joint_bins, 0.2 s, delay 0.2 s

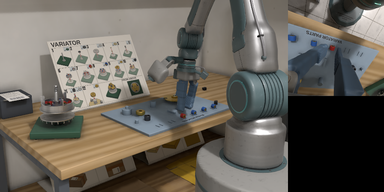R joints 24 18 127 10 38 -32, 408 -141 55, 0 12 -99, 0 99 12, 25. Torso joints 107. Base. Camera -404 795 460, 71 -65 -28, -68 -74 1

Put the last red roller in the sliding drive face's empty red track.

128 128 128 128 128 128 71 128 128 128 128
